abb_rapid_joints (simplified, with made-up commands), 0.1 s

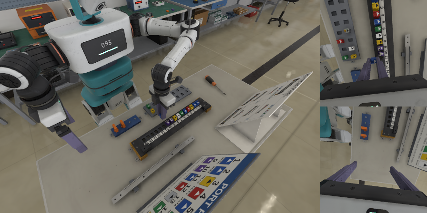R joints 120 67 -98 118 -70 102 -30, 365 -298 248, 0 0 -100, 99 -12 0, 128. L joints 96 20 -100 97 -85 82 -21, 437 48 97, -1 0 -100, 99 -12 -1, 21. Torso joints 347. Base. Camera 750 -260 679, -47 45 -76, 70 71 -1
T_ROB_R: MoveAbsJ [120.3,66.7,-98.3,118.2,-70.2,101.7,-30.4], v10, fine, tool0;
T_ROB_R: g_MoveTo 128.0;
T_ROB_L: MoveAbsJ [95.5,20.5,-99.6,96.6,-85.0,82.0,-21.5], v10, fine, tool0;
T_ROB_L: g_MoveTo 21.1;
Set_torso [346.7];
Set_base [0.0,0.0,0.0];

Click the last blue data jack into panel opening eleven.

T_ROB_R: MoveAbsJ [120.3,66.7,-98.3,118.2,-70.1,101.7,-30.5], v10, fine, tool0;
T_ROB_L: MoveAbsJ [94.2,16.7,-99.6,88.9,-85.7,81.5,-25.2], v400, fine, tool0;
T_ROB_L: g_MoveTo 0.0;
Set_base [0.1,0.0,0.0];
